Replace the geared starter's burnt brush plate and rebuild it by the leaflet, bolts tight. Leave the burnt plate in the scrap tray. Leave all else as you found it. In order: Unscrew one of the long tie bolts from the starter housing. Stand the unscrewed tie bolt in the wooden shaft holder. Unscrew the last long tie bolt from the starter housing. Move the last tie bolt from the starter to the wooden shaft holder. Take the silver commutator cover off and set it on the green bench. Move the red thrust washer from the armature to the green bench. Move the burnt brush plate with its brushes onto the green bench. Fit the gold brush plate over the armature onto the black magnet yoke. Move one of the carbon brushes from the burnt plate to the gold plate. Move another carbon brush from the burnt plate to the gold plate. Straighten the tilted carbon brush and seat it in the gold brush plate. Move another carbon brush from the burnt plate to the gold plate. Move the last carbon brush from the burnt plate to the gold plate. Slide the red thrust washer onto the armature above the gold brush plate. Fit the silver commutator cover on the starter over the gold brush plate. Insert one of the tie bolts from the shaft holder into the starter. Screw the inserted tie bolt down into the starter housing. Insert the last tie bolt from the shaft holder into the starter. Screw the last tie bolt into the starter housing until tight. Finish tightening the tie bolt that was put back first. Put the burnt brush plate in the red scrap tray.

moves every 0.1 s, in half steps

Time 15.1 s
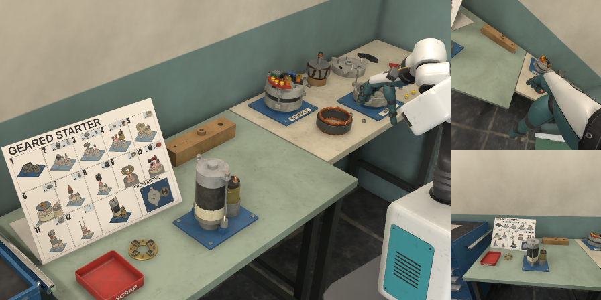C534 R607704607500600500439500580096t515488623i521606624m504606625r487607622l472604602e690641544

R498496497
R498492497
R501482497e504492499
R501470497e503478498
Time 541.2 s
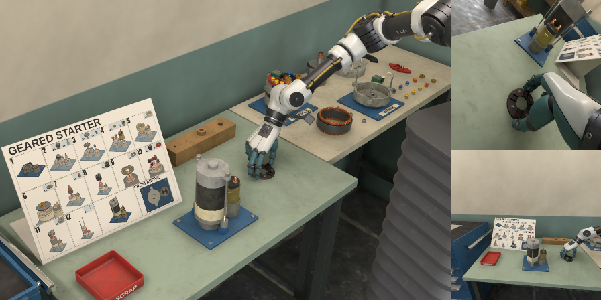C534 R539772632500600501440501420069t515505624i524588625m507588625r490540566l478539560e613674668

Rt500504500i500495500m500495500
Rt500502500i500499500m500499500
Rt500507500i500497500m500498499r500500499l501501499
Rt500512500i499496500m500496499r500500497l501500497
Rt500513500i499495500m500495499
Rt501513500i499493500m500493500r500500497l501500497
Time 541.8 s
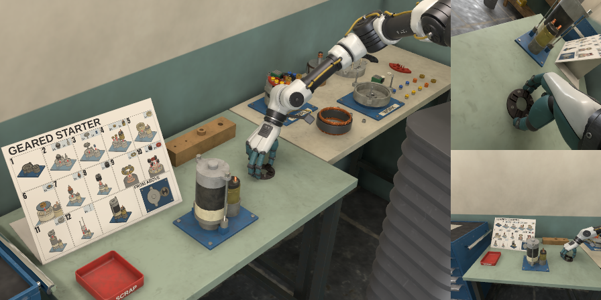C534 R539772632500600501440501420065t515507624i524586625m507587625r490540564l479539558e613674668

Rr500500497l501500497
hold
Rm500493499r500500497l500500498
Rr500501497l500500498
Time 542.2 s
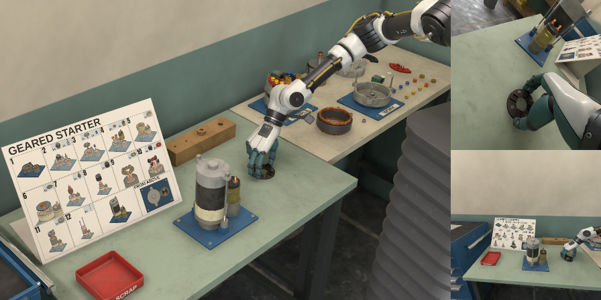C534 R539772632500600501440501420064t515507625i524586625m506586626r490540560l479539554e613674668

hold
R502496499m500494499r500501497l500501498
R502484499
R501472497
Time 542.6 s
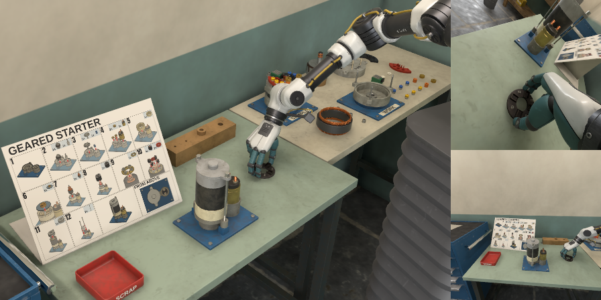C534 R539770632500600501441501420064t515507625i524585625m506586625r490541557l479540552e612672669

R497466495t500512499r500501499l500501499
R491464494
R480462492500498500500
R468458488500496500500r499501499l500501499
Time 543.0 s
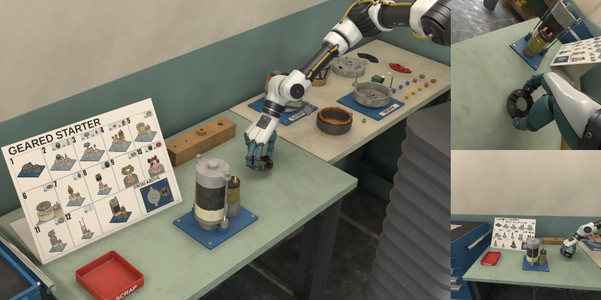C534 R536763632500600500441501419064t515507624i524585625m506586625r490542556l478541551e607663671

R453450484500496500500
R441440482500496500500
R432430479
R426422478
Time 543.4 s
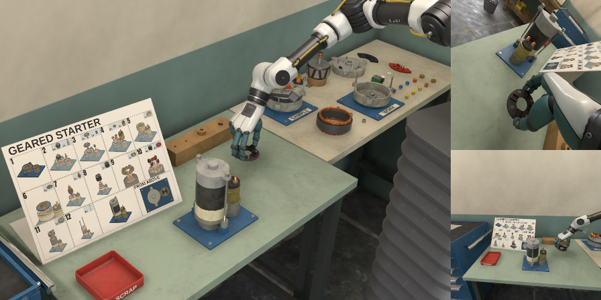C534 R524751628500600500443500418064t515507624i524585625m506586625r489542556l478542551e601660670

R426420478
R428418477500502500500
R434414478500508500500
R438414480500514500500
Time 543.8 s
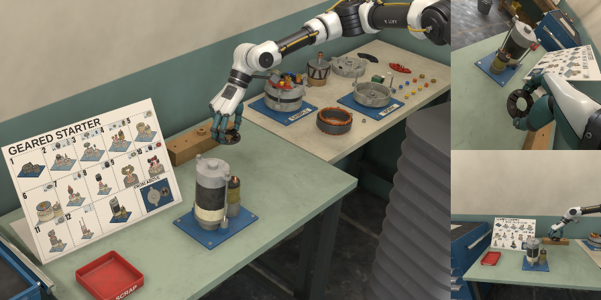C534 R509735624501600500440501420064t515507624i524585625m506586625r489542556l478542551e596662666

R443416484500516500500
R449426489500516500500t499512500r500501500
R457436493501514502500
R461446493500512500500
